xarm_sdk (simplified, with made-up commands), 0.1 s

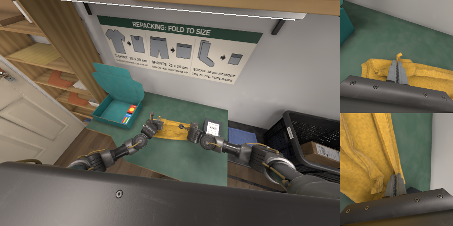R 533 -116 25, 63 -7 -77, 77 -8 64, 4. L 559 137 46, 76 -8 -65, -11 -99 0, 3. Base. Head 6 54. Camera 122 7 768, 58 6 -81, 10 -99 0
right.set_servo_cartesian([533.1, -116.3, 25.1, 140.3, -0.1, 83.8])
right.set_gripper_position(33)
left.set_servo_cartesian([559.4, 137.0, 45.9, -179.9, -49.6, -6.3])
left.set_gripper_position(23)
base.move(0.0, 0.0, 0.0)
head.move(5.8, 54.5)

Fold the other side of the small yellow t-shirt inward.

right.set_servo_cartesian([533.2, -116.1, 25.2, 140.3, -0.1, 83.8])
right.set_gripper_position(44)
left.set_servo_cartesian([547.4, 137.5, 41.7, -179.8, -49.6, -6.4])
left.set_gripper_position(0)
head.move(5.9, 54.4)
